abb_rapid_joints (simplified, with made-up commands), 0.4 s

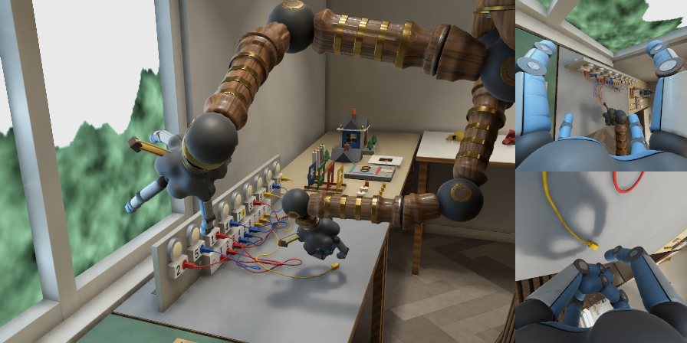R joints -83 40 83 83 -76 -104 109, 504 -79 63, -23 -60 -77, -27 -72 64, 0, tips 0 18 153, 23 0 178, 0 -23 110, -23 0 178. L joints -5 103 112 104 -61 -114 57, 704 455 439, 61 -61 -51, 56 -13 82, 195, tips 0 110 179, 110 0 179, 0 -110 179, -110 0 179. Torso joints 424. Base. Camera 186 1276 747, 37 -88 -29, -93 -38 -3
T_ROB_R: MoveAbsJ [-83.4,39.6,83.2,83.5,-76.4,-104.2,109.2], v10, fine, tool0;
T_ROB_R: g_MoveTo 0.0;
T_ROB_R: Set_thumb [0.0,17.6,153.4];
T_ROB_R: Set_index [22.6,0.0,178.4];
T_ROB_R: Set_middle [0.0,-23.5,109.8];
T_ROB_R: Set_ring [-22.5,-0.4,178.4];
T_ROB_L: MoveAbsJ [-4.9,103.0,111.6,104.3,-61.1,-113.6,57.3], v10, fine, tool0;
T_ROB_L: g_MoveTo 195.4;
T_ROB_L: Set_thumb [0.0,109.7,178.8];
T_ROB_L: Set_index [109.8,0.0,178.8];
T_ROB_L: Set_middle [0.0,-109.8,178.8];
T_ROB_L: Set_ring [-109.8,0.0,178.8];
Set_torso [423.9];
Set_base [0.0,0.0,0.0];

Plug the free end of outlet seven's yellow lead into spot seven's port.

T_ROB_R: MoveAbsJ [-83.5,40.5,85.2,82.7,-77.5,-102.3,109.6], v20, fine, tool0;
T_ROB_R: Set_thumb [0.0,22.7,146.1];
T_ROB_R: Set_index [21.7,-0.4,177.7];
T_ROB_R: Set_middle [0.0,-26.2,113.7];
T_ROB_R: Set_ring [-21.9,-0.2,177.7];
Set_base [0.2,0.0,0.0];
